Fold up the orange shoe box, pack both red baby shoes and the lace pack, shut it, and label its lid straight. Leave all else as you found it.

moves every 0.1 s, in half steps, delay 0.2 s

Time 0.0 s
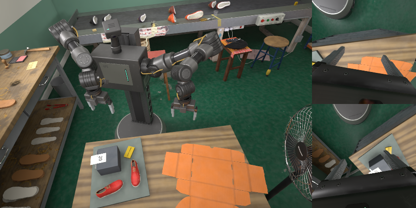C546 R413673412500600500597500474110e375587470 L524697413500600500596500474110e560612461

hold
R500496500 L500496500
R500490500e500490500 L500490500e500490500
R500478500e500478500 L500478500e500478500
R498468501e499466498 L498466501e500466500
R498458501e500458500 L498456501e500458500
R498448501e499452503 L500448500e499450503
R500442500e501450504 L500442500e498448504
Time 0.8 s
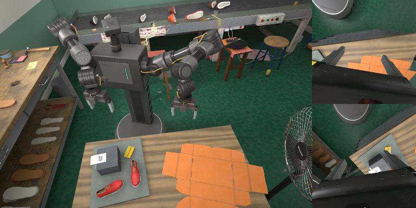C546 R413669412500600500597500474110e375583470 L524693413500600500596500474110e560609461

R500448500e501452502 L500448500e499450503
R500448500e501452502 L500448500e498450501
R498452501e500454500 L500454500e500454500
R500456500e500454500 L500456500e500456500
R500456500e500454500 L498454501e500456500
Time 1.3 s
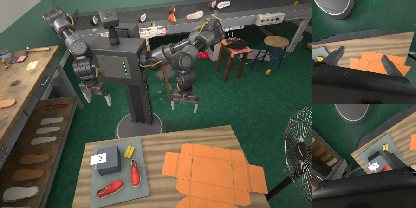C546 R413657412500600500596500474110e375572471 L524680413500600500596500474110e560597461

R500456500e500454500 L498456501e500456500
R501454502e500454500 L498454501e500454500
R498456501e499454498 L500456500e500456500
R498454501e500454500 L500452500e500454500
R498456501e500454500 L500456500e500456500
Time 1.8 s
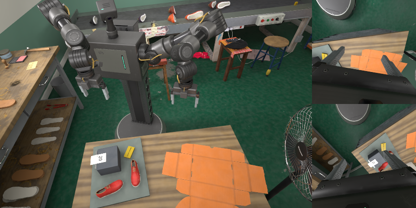C546 R413645412500600500597500474110e375561471 L524669413500600500596500474110e560586461

R500454500e500454500 L500456500e500454500
R500456500e499456498 L500456500e500456500
R500456500e500456500 L500454500e500456500
R500454500e500456500 L498454501e500456500
R500454500e500454500 L498454501e500454500
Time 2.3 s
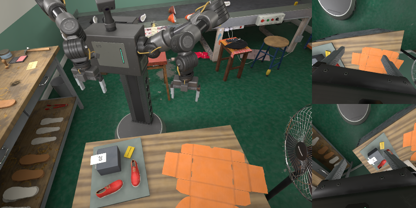C546 R413634412500600500597500474110e375549471 L524658413500600500596500474110e560574461

R500454500e500454500 L498454501e500454500
R498456501e500454500 L500454500e500454500
R498456501e500454500 L500456500e502456499
R500464500e499456496 L500464500e502460496
R500472500e499464496 L500472500e504468495
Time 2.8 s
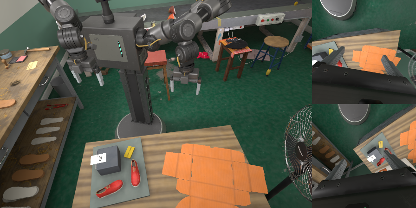C546 R413623412500600500597500474110e375538471 L524647413500600500596500474110e560563461

R500486500e499480496 L500486500e501482497
hold
hold
hold
hold
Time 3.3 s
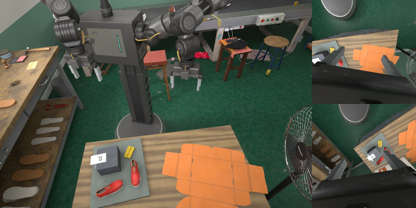C546 R413618412500600500597500474110e375531470 L524641413500600500596500474110e560557461

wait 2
L501502502
L503506505499500503500
L507512507499498506500
L509518511500498507500
L511526512499498510500e523532516
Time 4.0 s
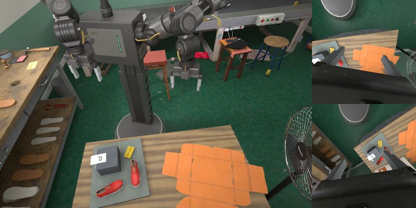C546 R413618412500600500597500474110e375531470 L524642413499600500596501474110e562559462

L507534514500498514500e529542522
L503542515501500516500
L495548518501502516500
L487554516501504519500
L475560517500506522500e532586508
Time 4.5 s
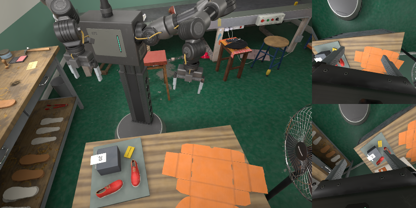C546 R413618412500600500597500474110e375531470 L526650416488599500596511475110e570571466

L463566513500510522500e528592498
L447568511501514523500e523604487
L432568510501518523500e516606477
L416566508500524524500e505606465
L404560507498528523500
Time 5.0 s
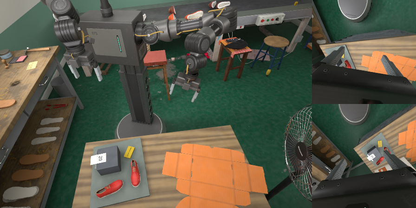C546 R413618412500600500597500474110e375531470 L519664420472596502591527469110e575588466

L391552506497534521500e480598439
R498500501 L385546508496538519500e468588427
L379536507492544517500e457572418
L381528510492546513500e446556409
L385518512489548509500e434540402
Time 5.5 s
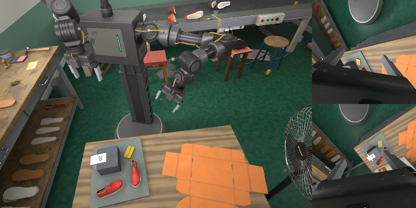C546 R413618412500600500597500474110e375531470 L492679421455589511571543444110e570617449

L394512514487550506500e429518401
L404510514484552501500e421502401
L420506513482552498500e418486406
L433502511481552493500e414474411
L450500507479550490500e412460419
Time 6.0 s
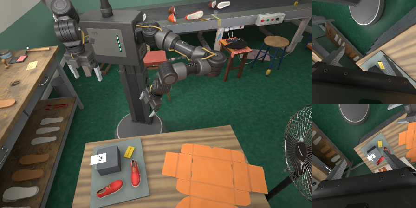C546 R413618412500600500597500474110e375531470 L466683424457588521538539416110e552621425

L462500504478546486500e413448428
L474500498477542484500e414438437
Re499502498 L486498493479540483500e420430450
L497494488478538481500e424430459
L504494485478532481500e431430469
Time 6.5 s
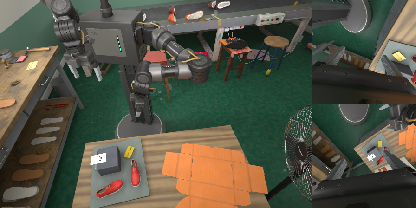C546 R413617412500600500597500474110e375531470 L456684425475595518504520402110e531608408

L509492482481528482500e439434478
L511492481483524482500e446438484
L513490479484520484500e456448489
L512492482487516487500e462456494
L510492486491512489500e473466496
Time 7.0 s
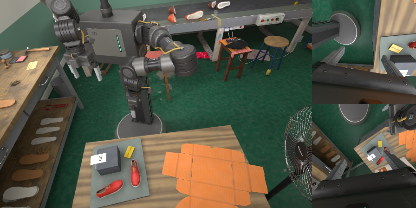C546 R413618412500600500597500474110e375532470 L457682422492599508482506402110e519595403

L508494490493508493500e482478498
Le488484501
hold
L500500500
hold
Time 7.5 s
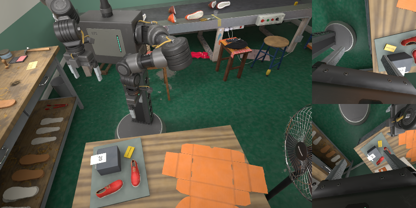C546 R413617412500600500597500474110e375531470 L459681418500600500474500404110e512587402

hold
R489508505500520500460 L496480483500500500460
R478516510500542500460 L492462470500500500460e498464511
R467526515500564500460 L489452462499500498460e497444514
R459530518500576500460e441512477 L489460469501500497460e493452512
R453534520500586500460 L491474480502500499460e497472507
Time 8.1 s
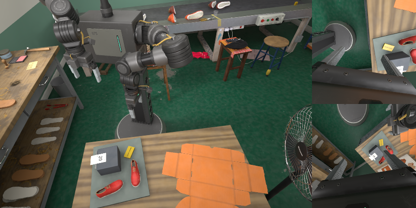C546 R412619413500600500592500462105e373531469 L459677415500600500474500403103e513584403

R453534520500588500460 L494490492500500500460
R456534517500586500460 L499498498500500500460
R457536519500586500460 L503500501500500500460
R457534519500586500467 L503500501500500500469
R454534521500586500500 L501500502
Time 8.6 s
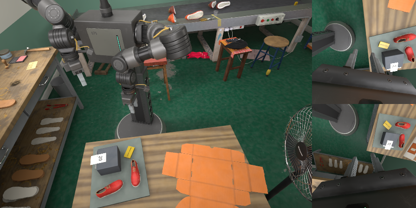C546 R401627417500600500546500411033e358535464 L457672411501600500474500404031e512578405

R456534520500586500500 L498500501
R455534518500586500500e451520492
R456534517500586500500
R457534519500586500500
R457534522500588500500
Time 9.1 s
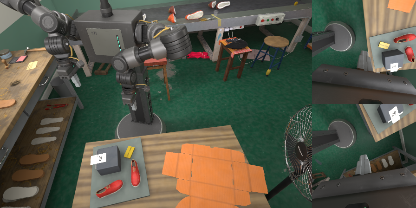C546 R390636422500600500475500403000e344540460 L457672411501600500474500404000e512578405

R456534520501586502500
R453534520501586502500e456522496
R455536518500586500500e458522499
R457534519500586500500e455522501
R458534521500586500500e456526499
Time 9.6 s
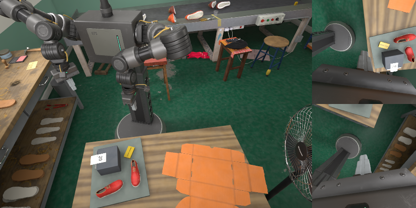C546 R379644427500600500417500444000e332546459 L457672411501600500474500404000e512578405

R456534520500588500500e457524500
R455534518500586500500
R455534518500586500500
R456534520500588500500
R456534520500586500500e461526507
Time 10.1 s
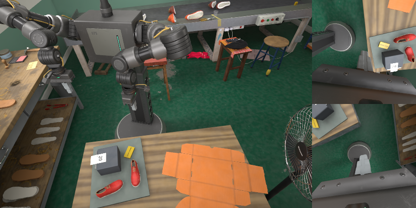C546 R368653432500600500402500521000e319553459 L457672411500600500474500404000e512578405

R456534520500586500500e462524508
R456534520500586500500e463524510
R457534519500586500500e465526509
R455534518500586500500
R455534518500586500500
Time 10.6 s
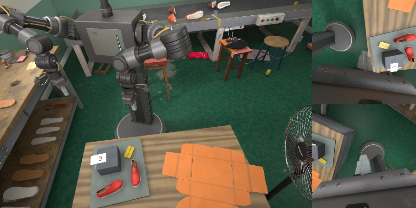C546 R357662436500600500442501581000e309560461 L457672411500600500474500404000e512578405

R456534520500586500500
R457532519500584500500e454546514
R467526515500568500500e460544512
R476520511500550500500e472530509
R487510506501526502500
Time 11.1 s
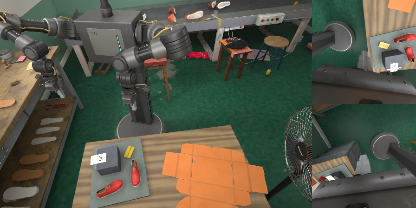C546 R346670441500600499510501599000e298569465 L457672411500600500474500404000e512578405

hold
R500500500
R500500500500500500500
hold
B500500502
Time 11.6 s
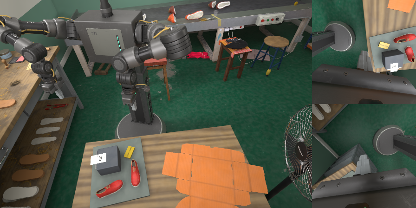C546 R344672442500600500526500596000e297570465 L457672411501600500474500403000e512578405

B500500507
B500500516
B500500525
R504498499 L504500499 B500500533
B500500541
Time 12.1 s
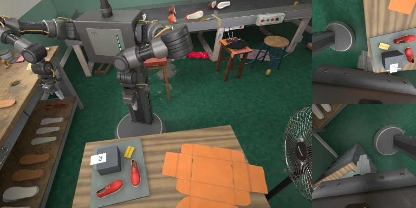C546 R346672440500600500524500597000e299570460 L460672412501600500477500403000e517578408

R502500499 B500500549
R502500499 L501500502 B500500555
B500500562
L501500502 B500500568
B500500573
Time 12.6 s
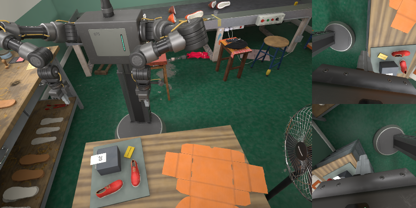C546 R359672429500600500510500600000e309570443 L476672418501600500491500400000e532578421

R503500501 B500500577
L501500502 B500500582
B500500584
B500500585
B500500588
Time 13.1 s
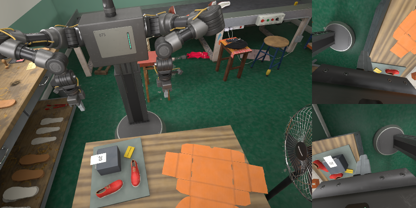C546 R391672413500600500480500598000e342571410 L506672437500600500520500402000e560578460

L501498502 B500500587
B500500587
B500500585
B500500584
B500500580
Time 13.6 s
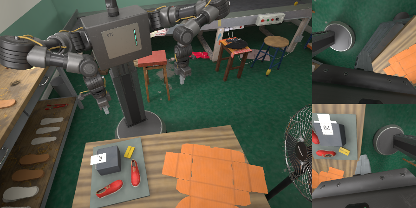C546 R424672407500600500454500589000e374571392 L528672462500600501546500411000e572578495

B500500576
B500500572
L497500499 B500500566
B500500560
B500500552
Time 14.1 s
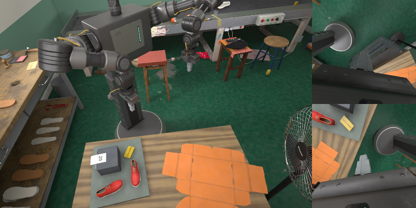C546 R457672411500600500431500572000e413571382 L541672493500600500569500428000e574578537

B500500546
R497500499 B500500538
L499500498 B500500530
B500500521
B500500513
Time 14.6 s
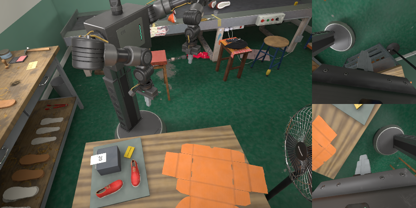C546 R478672419500600500418500557000e442571382 L545672515500600500582500443000e569578566

R498500497 L499498496 B501500505
B509500501
B522500499
B536500499
B547500499
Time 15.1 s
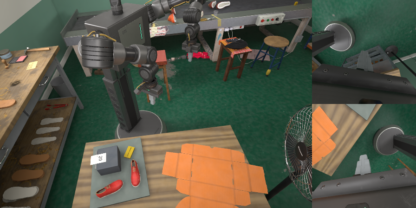C546 R482672420500600500416500555000e446571382 L546672518500600500584500446000e569578569

L509506496 B557500499
B564500499
B565500499
B564500499
B560500499
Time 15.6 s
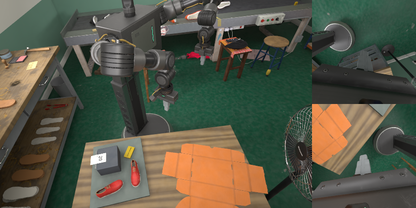C546 R503672406500600500416500555000e467571368 L567672504500600501584500445000e590578555

R497498502 B553500500
B541500500
B528500500
B515500500
B505500496
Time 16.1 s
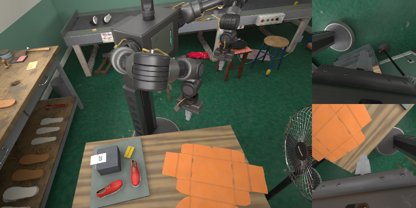C546 R529673389500600500416500555000e493571351 L594673487499600501584501445000e616578537

B500500485
B499500471
L499500496 B499500457
R498502494 L500500493 B500500445
L498500494500502500500 B500500436
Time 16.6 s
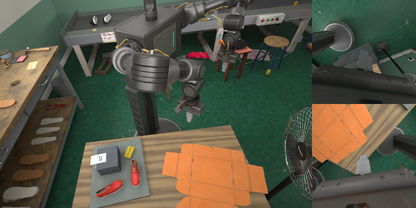C546 R526672387500600500419500558000e488571350 L594672482500600500581500442000e619578531

B500500429
B500500422
L498498501 B500500421
B500500421
B500500424
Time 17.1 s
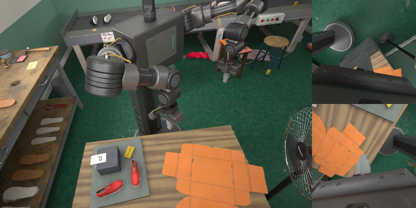C546 R500672377500600500434500575000e454571351 L588672455500600500565500424000e624578497

B500500429
B500500437
B500500449
B500500460
L504500502 B500500475
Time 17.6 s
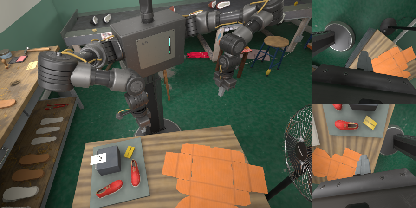C546 R469672375500600500456500590000e418571362 L574672427500600500543500410000e620578459

B500500489
R506500501 L504500502
L502500503
hold
hold
